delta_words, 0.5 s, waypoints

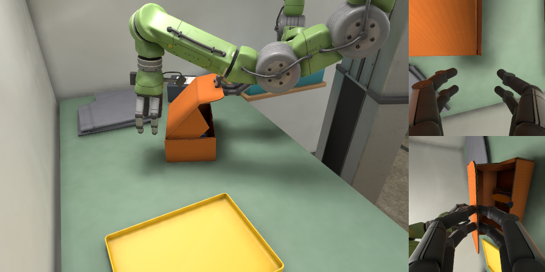R 42 345 817, -88 46 -4, 46 89 2, 0, tips 18 -8 144, 18 6 144, -18 6 144, -18 -8 144. L -150 402 703, -10 100 -1, 1 -1 -100, 72, tips 18 44 147, 18 -44 146, -18 -44 146, -18 44 146. Base. Camera 540, 0 54 84, 100 0 0

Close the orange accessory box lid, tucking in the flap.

R left 1 down 2 tipaway 0t500507497i500484490m500483489r500515493 L right 14 down 26 away 70 tipaway 1 tipright 6 open 1t500500500i500500500m500500500r500500500 B499500500
